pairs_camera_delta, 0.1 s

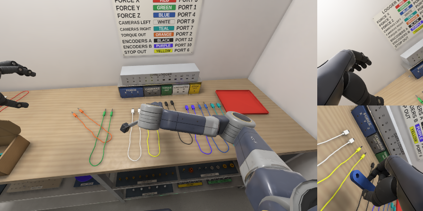R -8 69 597, 30 55 78, -29 -73 62, 11, tips 14 28 124, 15 65 126, 6 45 65, -10 43 57, -21 41 52. L -394 -50 372, 6 10 99, -7 99 -10, 80, tips 15 1 124, 21 -94 126, 4 -94 125, -13 -94 122, -27 -94 107. Base. Head -5 44. Camera 1473, 0 -72 -70

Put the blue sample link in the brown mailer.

R: position x=-1 y=+0 z=+0 rotation rx=+0.0 ry=+0.1 rz=-0.1 grip=-11 thumb thumb_x=+0 thumb_y=+6 thumb_z=-1 index index_x=+1 index_y=-6 index_z=-1 middle middle_x=+0 middle_y=+0 middle_z=+0 ring ring_x=+0 ring_y=+0 ring_z=-1 little little_x=+0 little_y=+0 little_z=+0 | L: position x=-1 y=+0 z=+0 grip=+1 thumb thumb_x=+0 thumb_y=+0 thumb_z=+0 index index_x=+0 index_y=+0 index_z=+0 middle middle_x=+0 middle_y=+0 middle_z=+0 ring ring_x=+0 ring_y=+0 ring_z=+0 little little_x=+0 little_y=-2 little_z=+0 | base forward=-6 left=+42 turn_left=+0.2 | head pan=-0.1 tilt=+0.0
